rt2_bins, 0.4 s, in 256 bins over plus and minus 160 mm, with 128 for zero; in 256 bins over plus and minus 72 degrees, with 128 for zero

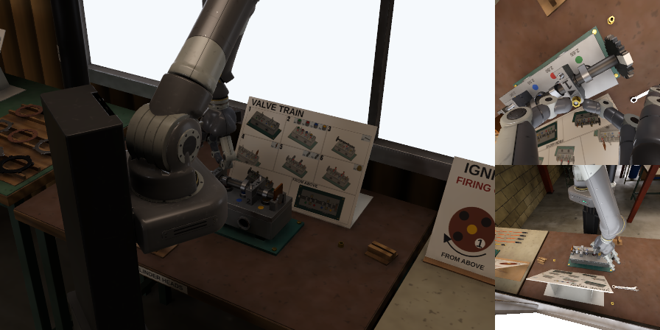R 363 377 160, -1 -10 -99, 8 99 -10, 16, tips 0 -21 158, 30 123 159, 0 18 160, -30 124 157. Base. Camera -316 -1042 1078, 41 76 -51, 88 -47 0

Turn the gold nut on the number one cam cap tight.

0 128 128 128 128 128 127 241 128 132 128 128 129 127 128 125 128 128 128 128 128 128 128
